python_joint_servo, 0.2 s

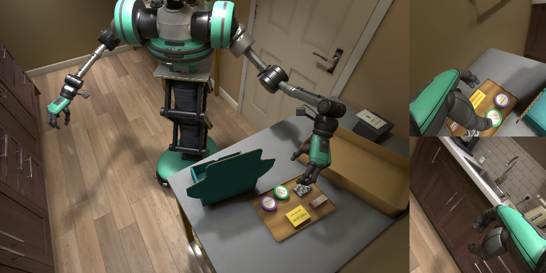R joints -46 44 34 115 22 -34 34, 360 -539 925, 27 -18 -95, 89 -34 31, 27, tips 15 26 125, 24 68 125, 6 68 125, -10 40 66, -22 39 59. L joints 28 48 14 72 60 -79 -5, 523 529 1050, 6 -33 -94, -98 -19 1, 76, tips 15 -1 124, 23 -93 125, 6 -92 125, -10 -40 66, -22 -39 60. Torso joints 362. Base. Camera 968 302 1693, -64 -13 -76, -18 98 -2
right.servo_j([-0.799, 0.769, 0.588, 2.002, 0.388, -0.592, 0.599])
right.gripper.move(0.027)
right.move_thumb(0.015, 0.026, 0.125)
right.move_index(0.024, 0.068, 0.125)
right.move_middle(0.006, 0.068, 0.125)
right.move_ring(-0.010, 0.040, 0.066)
right.move_little(-0.022, 0.039, 0.059)
left.servo_j([0.488, 0.836, 0.244, 1.256, 1.045, -1.376, -0.079])
left.gripper.move(0.076)
left.move_thumb(0.015, -0.001, 0.124)
left.move_index(0.023, -0.093, 0.125)
left.move_middle(0.006, -0.092, 0.125)
left.move_ring(-0.010, -0.040, 0.066)
left.move_little(-0.022, -0.039, 0.060)
torso.move(0.362)
base.move(0.000, 0.000, 0.000)

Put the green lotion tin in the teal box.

right.servo_j([-0.786, 0.743, 0.606, 2.018, 0.408, -0.600, 0.559])
right.move_thumb(0.015, 0.025, 0.125)
right.move_ring(-0.010, 0.040, 0.065)
right.move_little(-0.021, 0.039, 0.060)
left.servo_j([0.485, 0.841, 0.259, 1.277, 1.051, -1.383, -0.073])
left.move_ring(-0.010, -0.041, 0.066)
left.move_little(-0.021, -0.039, 0.060)
torso.move(0.337)
